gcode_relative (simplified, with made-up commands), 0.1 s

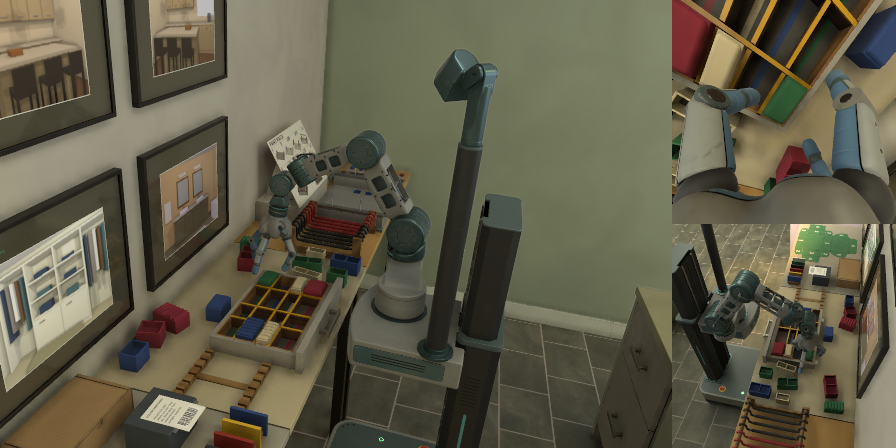R 503 -141 888, 9 13 -99, 98 -18 6, 88, tips 0 -55 157, 83 0 162, 0 53 158, -125 0 137. Base. Camera -83 1344 1749, 22 -88 -41, -96 -28 7

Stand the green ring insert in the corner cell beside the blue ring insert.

G91 G1 X5.6 Y-11.3 Z3.9 A0.0 B0.0 C0.5 S100.3
